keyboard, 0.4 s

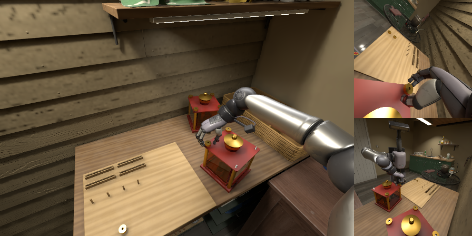R 117 434 413, 2 100 -1, -100 2 -3, 31, tips 12 18 104, 20 61 105, 5 61 105, -8 34 55. Base. Camera 592, 0 61 79, 100 0 0

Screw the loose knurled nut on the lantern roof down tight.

> f1 w1 q21 x10 thumb 0 5 0 index 0 -4 0 middle 0 -5 0
